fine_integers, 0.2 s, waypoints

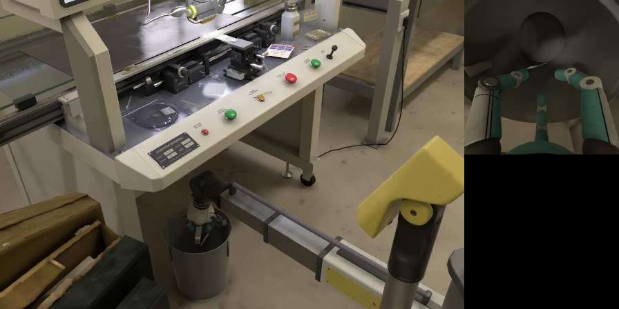R 639 554 254, 10 13 -99, -40 91 8, 50, tips 0 -33 147, 29 17 147, -28 17 147. Camera -555 480 1432, 82 -4 -58, -6 -100 -3
63868,55392,25446,-6129,29478,1593,5000,0,-3279,14670,2871,1674,14705,-2846,1665,14690

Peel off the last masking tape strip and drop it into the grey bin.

63212,54617,25426,-6097,29672,1362,4998,0,-3327,14711,2876,1688,14699,-2850,1680,14685
